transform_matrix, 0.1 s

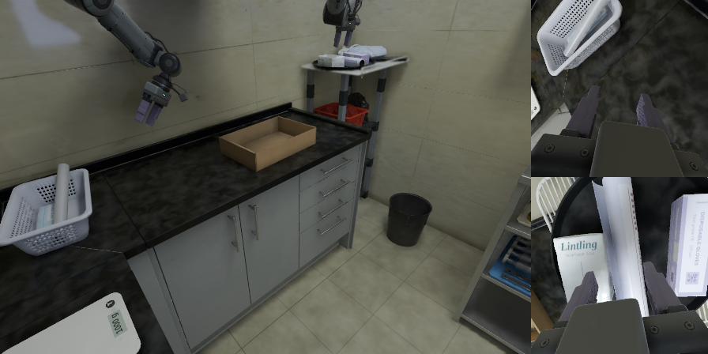R 622 -457 1163, 22 11 -97, 42 -91 -1, 64. L -31 450 1036, -33 53 -78, 84 -21 -51, 52. Base. Camera -1006 99 1338, 86 -5 -51, -9 -99 -6
right matrix: 0.879 0.420 0.224 0.622 0.405 -0.907 0.113 -0.457 0.251 -0.009 -0.968 1.163; gripper: 0.064
left matrix: 0.436 0.836 -0.333 -0.031 0.818 -0.214 0.535 0.450 0.376 -0.505 -0.777 1.036; gripper: 0.052
base: 0.000 0.000 0.000

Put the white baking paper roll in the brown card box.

right matrix: 0.883 0.414 0.223 0.633 0.402 -0.910 0.100 -0.474 0.244 0.001 -0.970 1.164
left matrix: 0.437 0.836 -0.333 -0.031 0.817 -0.213 0.536 0.450 0.376 -0.506 -0.776 1.036
